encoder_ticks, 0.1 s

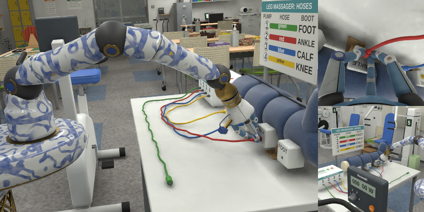R joints 50 64 39 68 -40 30 -80, 696 -311 58, 51 -7 -85, 29 95 9, 6, tips 0 -23 144, 6 3 147, -4 2 146. Torso joints 481. Base. Camera -9 -1039 480, 43 85 -30, 88 -46 -6
2620,2774,2491,2827,1592,2386,1142,6,0,-23,144,6,3,147,-4,2,146,481,0,0,2048

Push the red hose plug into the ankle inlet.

2618,2780,2493,2816,1590,2384,1135,43,0,7,127,-34,-20,102,35,-20,101,481,0,0,2048
